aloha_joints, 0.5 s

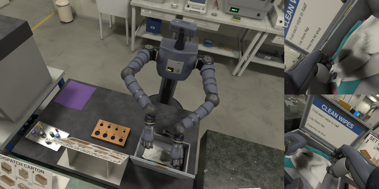R joints 97 17 -99 63 -108 53 -123, 743 -54 943, 8 16 -98, 100 1 8, 23, tips 15 28 124, 21 66 125, 4 66 125, -13 66 122, -27 68 109. L joints 83 14 -96 55 43 -53 50, 776 114 837, 21 23 -95, -98 12 -18, 26, tips 15 -27 124, 21 -67 125, 4 -68 125, -13 -66 122, -28 -68 109. Torso joints 600. Base. Camera 1237 -67 2005, -63 -9 -77, -22 97 6
[1.457, 0.240, -1.677, 0.957, 0.752, -0.934, 0.873, 0.27, 0.015, -0.027, 0.124, 0.021, -0.067, 0.125, 0.004, -0.068, 0.125, -0.013, -0.066, 0.122, -0.028, -0.068, 0.109, 1.697, 0.301, -1.731, 1.094, -1.893, 0.922, -2.149, 0.24, 0.015, 0.028, 0.124, 0.021, 0.066, 0.125, 0.004, 0.066, 0.125, -0.013, 0.066, 0.122, -0.027, 0.068, 0.109, 0.600, 0.000, 0.000, 0.000]

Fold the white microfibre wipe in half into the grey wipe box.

[1.462, 0.239, -1.688, 0.926, 0.782, -0.906, 0.766, 0.07, 0.016, -0.039, 0.121, 0.021, -0.059, 0.123, 0.004, -0.063, 0.124, -0.013, -0.061, 0.122, -0.028, -0.062, 0.109, 1.696, 0.301, -1.731, 1.093, -1.893, 0.921, -2.150, 0.24, 0.015, 0.028, 0.124, 0.021, 0.067, 0.126, 0.004, 0.066, 0.125, -0.013, 0.066, 0.122, -0.028, 0.067, 0.109, 0.600, 0.000, 0.000, 0.000]
